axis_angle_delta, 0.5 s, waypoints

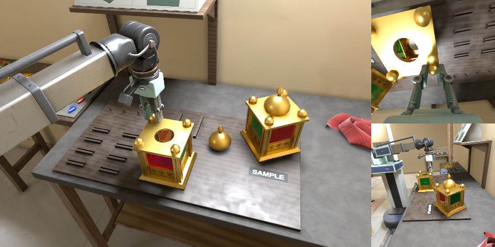R 341 646 174, 0 0 -100, -99 13 0, 24. Camera 628 131 659, -26 70 -67, 95 30 -6

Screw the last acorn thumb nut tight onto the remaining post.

position: 0.0 0.0 0.1; rotation: 0.00 0.00 1.00 7.0; gripper: 3.4
